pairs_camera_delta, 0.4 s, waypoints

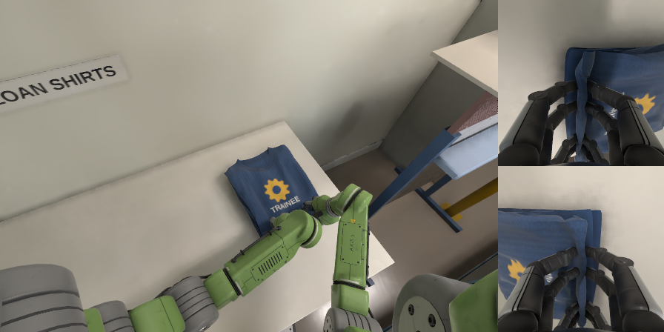R 225 173 868, -21 31 93, 42 88 -21, 4, tips 18 -11 145, 18 9 145, -18 10 145, -18 -9 145. L 110 221 835, -8 26 96, -42 -88 20, 5, tips 19 11 146, 18 -9 145, -18 -10 145, -18 9 145. Base. Head 0 56. Camera 874, 0 -56 -83

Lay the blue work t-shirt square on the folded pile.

R: position x=+3 y=+4 z=-2 rotation rx=-2.0 ry=+0.7 rz=-0.5 grip=+24 thumb thumb_x=+1 thumb_y=-14 thumb_z=+2 index index_x=+0 index_y=+13 index_z=+2 middle middle_x=+0 middle_y=+12 middle_z=+2 ring ring_x=+0 ring_y=-16 ring_z=+2 | L: position x=+2 y=+4 z=-2 rotation rx=-2.3 ry=+0.9 rz=-0.6 grip=+22 thumb thumb_x=+0 thumb_y=+13 thumb_z=+1 index index_x=+0 index_y=-12 index_z=+2 middle middle_x=+0 middle_y=-11 middle_z=+1 ring ring_x=+0 ring_y=+17 ring_z=+2 | base forward=+0 left=+0 turn_left=+0.0 | head pan=-0.1 tilt=+0.0
